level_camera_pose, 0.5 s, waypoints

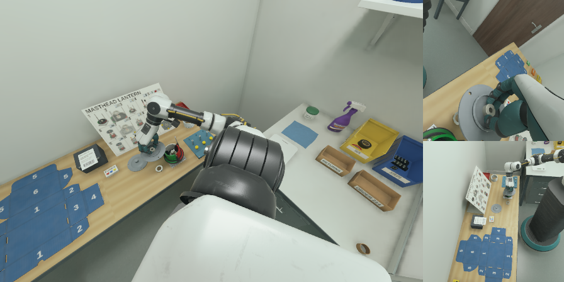R -277 552 357, -12 99 2, -58 -6 -81, 15, tips 14 33 124, 24 64 125, 6 62 125, -10 42 56, -22 41 51. Base. Head -69 54. Camera 1553, 0 81 59, 100 0 0
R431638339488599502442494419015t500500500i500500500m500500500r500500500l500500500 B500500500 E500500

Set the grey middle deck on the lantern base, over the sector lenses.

R444638354488599502435494424000t502516495i499492497m499491496r499501500l500501499
